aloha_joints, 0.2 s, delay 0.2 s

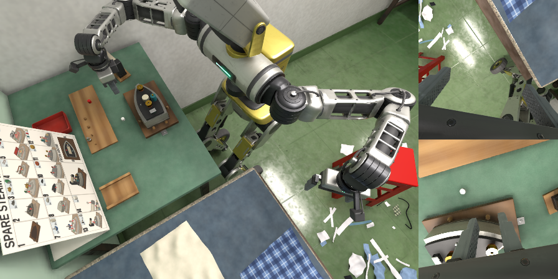R joints 86 62 -73 108 -87 104 56, 413 -287 135, 0 0 -100, -16 -99 0, 30. L joints 90 144 -72 133 -77 104 -155, 90 479 147, 0 0 -100, 57 -82 0, 110. Torso joints 374. Base. Camera 463 395 863, -25 -35 -90, -79 61 -1
[1.574, 2.521, -1.248, 2.316, -1.347, 1.810, -2.710, 1.00, 1.505, 1.080, -1.266, 1.890, -1.518, 1.817, 0.969, 0.28, 0.374, 0.000, 0.000, 0.000]

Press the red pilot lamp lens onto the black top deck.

[1.574, 2.521, -1.249, 2.316, -1.347, 1.810, -2.710, 1.00, 1.451, 1.014, -1.302, 1.463, -1.656, 1.729, 0.590, 0.28, 0.374, 0.000, 0.000, 0.000]
